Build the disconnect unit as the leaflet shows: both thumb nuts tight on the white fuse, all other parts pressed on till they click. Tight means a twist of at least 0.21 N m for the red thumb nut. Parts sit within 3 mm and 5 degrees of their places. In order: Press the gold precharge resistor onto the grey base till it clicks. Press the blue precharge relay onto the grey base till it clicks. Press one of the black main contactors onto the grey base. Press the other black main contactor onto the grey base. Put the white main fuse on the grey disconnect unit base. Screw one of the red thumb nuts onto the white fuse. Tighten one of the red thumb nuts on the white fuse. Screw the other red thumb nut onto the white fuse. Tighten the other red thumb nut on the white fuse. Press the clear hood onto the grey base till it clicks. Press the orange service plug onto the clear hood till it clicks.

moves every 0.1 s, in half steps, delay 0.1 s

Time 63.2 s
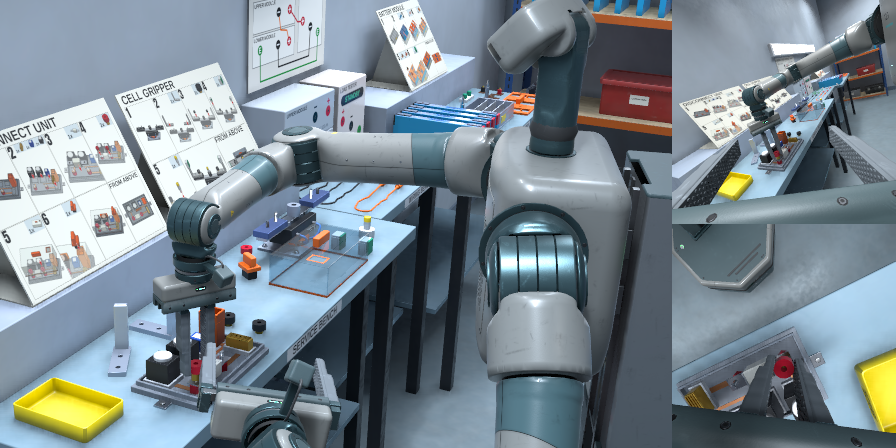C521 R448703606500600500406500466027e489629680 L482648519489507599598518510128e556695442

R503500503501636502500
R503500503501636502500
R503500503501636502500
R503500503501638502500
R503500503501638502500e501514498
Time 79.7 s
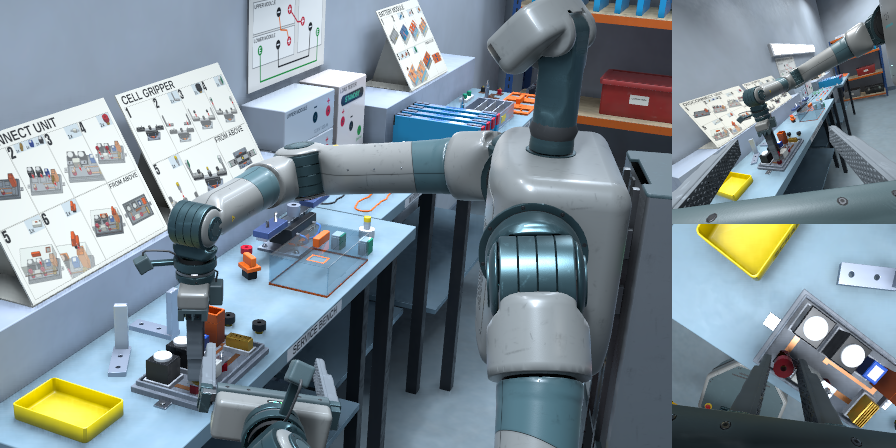C521 R448704606500600501474499596037e490635680 L482648519489507599598518510128e556695442

R502498501499366498500
R502498501499366498500
R502498501500366500500
R502498501500364500500
R502498501500364500500
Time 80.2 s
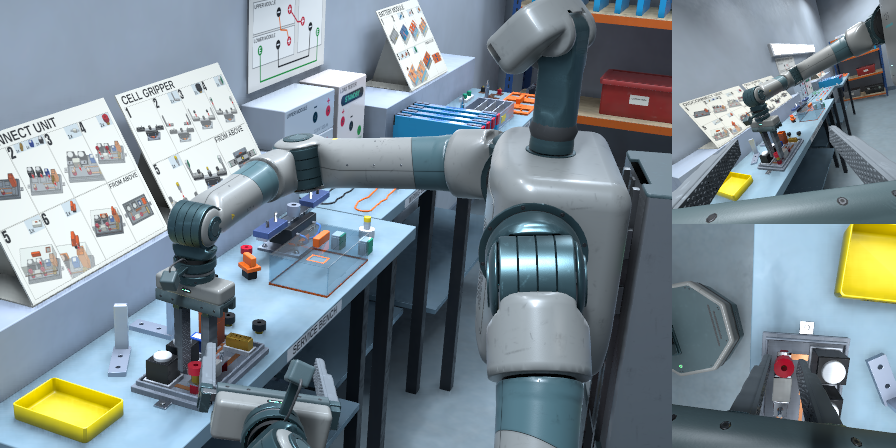C521 R448704606500600501404500528037e489631680 L482648519489507599598518510128e556695442

R501498502500372500500
R502498501500410500500
R502498501
hold
hold
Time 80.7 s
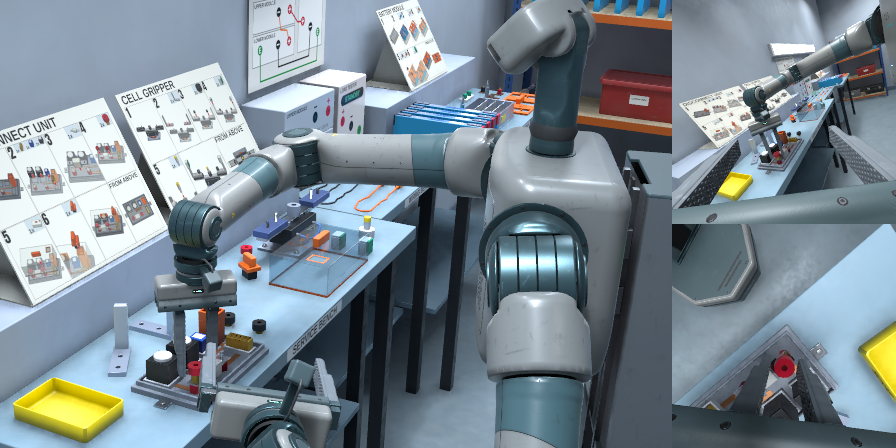C521 R448704606499600500405500469037e489629680 L482648519489507599598518510128e556695442

hold
R502498501500546500463
R502498501500590500500e499506496
R502500501498624501500
R502500501498634501500
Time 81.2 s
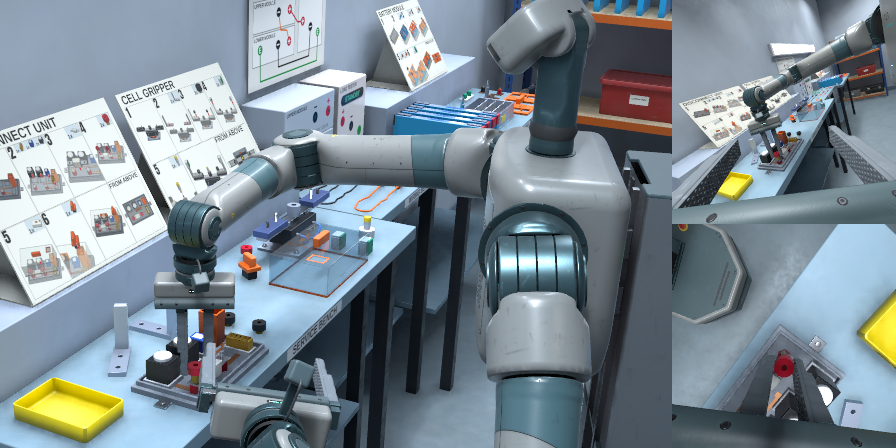C521 R448704606500600501401500510026e489630680 L482648519489507599598518510128e556695442

R502500501498636501500
R502500501500636500500
R502500501500634500500
R502500501500636500500
R501500502498636501500
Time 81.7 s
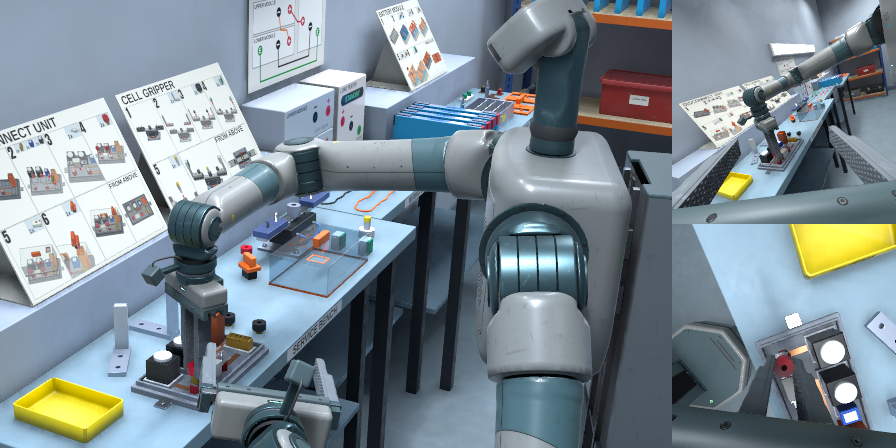C521 R448704606500600500457500590026e490634680 L482648519489507599598518510128e556695442

R501500502498636501500e501514496
R501500502500636500500
R501500502501636502500
R501500504501636502500
R501500504501628502500
